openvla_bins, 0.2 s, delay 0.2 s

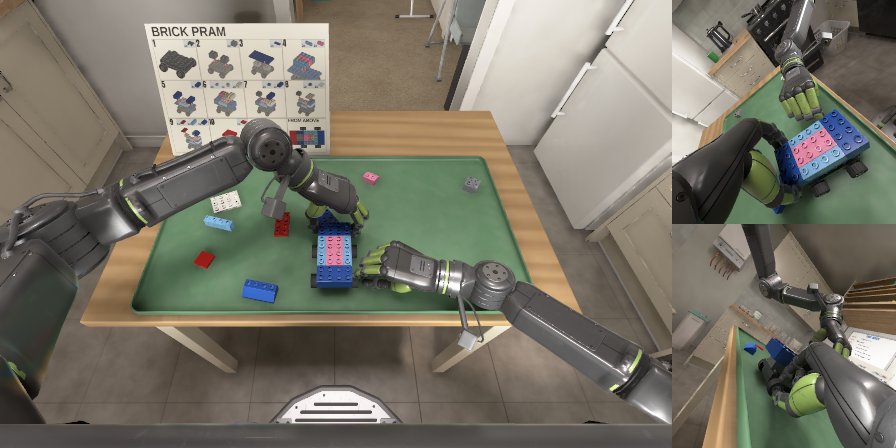R 53 106 611, -68 25 69, -68 -56 -47, 4, tips 15 33 125, 15 61 125, 6 44 74, -10 40 66, -21 39 60. L -1 9 617, -1 58 81, -100 -1 -1, 60, tips 14 -8 124, 23 -82 125, 6 -82 125, -10 -43 56, -22 -42 51. Base. Head 0 55. Camera 595, 0 -57 -82

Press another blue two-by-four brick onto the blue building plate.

128 128 128 128 128 128 0 128 128 128 128 128 128 128 128 128 128 128 128 128 128 128 128 128 128 128 128 128 220 129 131 128 128 121 128 128 121 128 128 130 133 129 130 132 128 128 128 128 128
